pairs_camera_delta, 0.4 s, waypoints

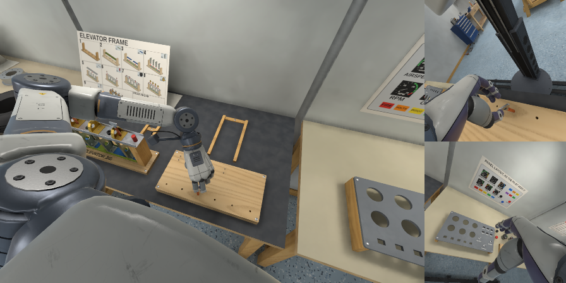R 580 132 82, 0 62 79, 56 -65 51, 96, tips 15 -12 123, 21 106 124, 4 106 125, -13 107 122, -28 104 102. L -53 137 622, 0 62 78, -37 -73 58, 23, tips 15 -28 124, 24 -66 125, 6 -65 125, -10 -40 66, -21 -39 60. Base. Camera 703, 0 -62 -79

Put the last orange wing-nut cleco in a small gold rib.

R: position x=+0 y=+0 z=+0 | L: position x=+0 y=+18 z=+24 rotation rx=+0.2 ry=+0.2 rz=+0.3 grip=-1 thumb thumb_x=+0 thumb_y=+0 thumb_z=+0 ring ring_x=+0 ring_y=+0 ring_z=+0 little little_x=+0 little_y=+0 little_z=+0 | base forward=+0 left=+0 turn_left=+0.0
